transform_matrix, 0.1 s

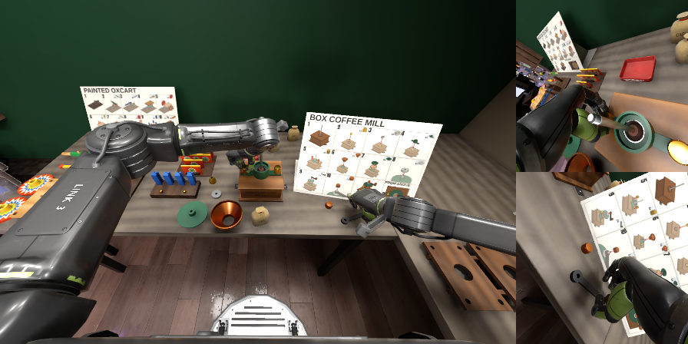R 409 -350 29, 10 -30 -95, 94 33 0, 16, tips 18 25 107, 17 68 108, 6 44 74, -10 40 66, -21 39 60. L 545 49 115, 0 0 -100, -69 -73 0, 19, tips 13 -29 124, 24 -63 125, 6 -62 125, -10 -41 58, -22 -40 53. Base. Head 0 47. Camera 102 -3 557, 69 0 -73, 0 -100 0
right matrix: -0.313 0.944 0.105 0.409 0.894 0.330 -0.303 -0.350 -0.321 -0.001 -0.947 0.029; gripper: 0.016; thumb: 0.018 0.025 0.107; index: 0.017 0.068 0.108; middle: 0.006 0.044 0.074; ring: -0.010 0.040 0.066; little: -0.021 0.039 0.060
left matrix: 0.727 -0.686 -0.004 0.545 -0.686 -0.727 0.005 0.049 -0.006 -0.001 -1.000 0.115; gripper: 0.019; thumb: 0.013 -0.029 0.124; index: 0.024 -0.063 0.125; middle: 0.006 -0.062 0.125; ring: -0.010 -0.041 0.058; little: -0.022 -0.040 0.053
base: 0.000 0.000 0.000
head: 0.004 0.813

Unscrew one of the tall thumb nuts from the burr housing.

right matrix: -0.313 0.944 0.105 0.409 0.894 0.330 -0.304 -0.350 -0.321 -0.002 -0.947 0.029; thumb: 0.017 0.026 0.107
left matrix: 0.385 -0.923 -0.003 0.545 -0.923 -0.385 0.007 0.049 -0.007 0.000 -1.000 0.115; gripper: 0.025; thumb: 0.013 -0.026 0.124; index: 0.024 -0.067 0.125; middle: 0.006 -0.066 0.125; ring: -0.010 -0.041 0.057; little: -0.022 -0.039 0.053
